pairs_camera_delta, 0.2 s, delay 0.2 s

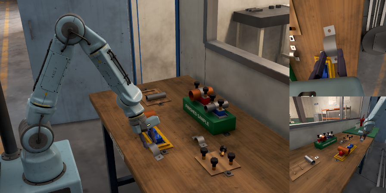R 7 182 1252, 34 93 15, -85 37 -38, 29. Base. Camera 774, -6 -91 -41

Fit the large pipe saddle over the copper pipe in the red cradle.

position x=-1 y=-51 z=+16 rotation rx=+15.6 ry=+26.3 rz=+10.3 grip=-29 | base forward=+0 left=+0 turn_left=+0.0
